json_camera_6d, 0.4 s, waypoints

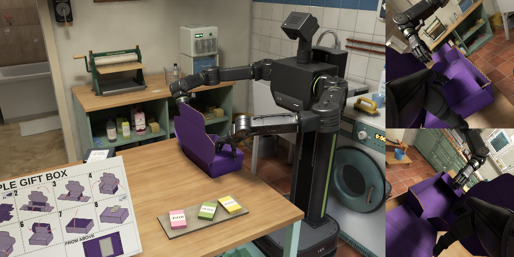R -16 2 1581, -5 93 36, 49 34 -80, 76, tips 13 -5 104, 18 81 105, 3 85 105, -10 86 102, -23 81 89. L 143 110 1422, -1 89 46, 58 38 -72, 81, tips 13 11 103, 18 -89 104, 3 -90 105, -10 -90 102, -23 -86 87. Base. Camera 765, -3 -91 -41
{"right": {"position": [-0.016, 0.002, 1.581], "rotation": [0.871, -0.135, 0.472, 0.488, 0.342, -0.803], "gripper": 0.076, "thumb": [0.013, -0.005, 0.104], "index": [0.018, 0.081, 0.105], "middle": [0.003, 0.085, 0.105], "ring": [-0.010, 0.086, 0.102], "little": [-0.023, 0.081, 0.089]}, "left": {"position": [0.143, 0.110, 1.422], "rotation": [0.815, -0.257, 0.519, 0.579, 0.380, -0.721], "gripper": 0.081, "thumb": [0.013, 0.011, 0.103], "index": [0.018, -0.089, 0.104], "middle": [0.003, -0.090, 0.105], "ring": [-0.010, -0.090, 0.102], "little": [-0.023, -0.086, 0.087]}, "base": [0.000, 0.000, 0.000]}

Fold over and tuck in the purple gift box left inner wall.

{"right": {"position": [0.000, 0.031, 1.574], "rotation": [0.871, -0.135, 0.472, 0.488, 0.342, -0.803], "gripper": 0.068, "thumb": [0.012, -0.004, 0.105], "index": [0.018, 0.074, 0.105], "middle": [0.003, 0.078, 0.105], "ring": [-0.010, 0.080, 0.102], "little": [-0.023, 0.078, 0.090]}, "left": {"position": [0.142, 0.110, 1.422], "rotation": [0.816, -0.257, 0.518, 0.578, 0.379, -0.722], "gripper": 0.081, "thumb": [0.012, 0.011, 0.103], "index": [0.018, -0.089, 0.104], "middle": [0.004, -0.088, 0.105], "ring": [-0.010, -0.090, 0.102], "little": [-0.023, -0.087, 0.086]}, "base": [0.000, 0.000, 0.000]}
